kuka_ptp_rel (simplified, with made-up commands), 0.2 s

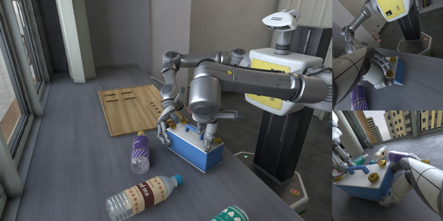R joints 79 49 -92 103 25 -12 132, 674 61 40, -16 80 -57, 98 20 0, 85, tips 10 1 134, 26 105 137, 8 99 136, -11 46 60. L joints 92 52 -74 65 137 -101 -93, 668 233 109, 0 0 -100, 67 74 0, 29, tips 15 -28 134, 26 -73 135, 7 -73 135, -11 -43 69. Torso joints 482. Base. Camera 1076 702 521, -43 -79 -43, -88 48 0

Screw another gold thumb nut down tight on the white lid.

R: GRIP(69.8)
L: PTP_REL {A1 1.01, A2 0.01, A3 -0.34, A4 -0.53, A5 0.65, A6 -0.61, A7 0.19}
L: GRIP(28.4)
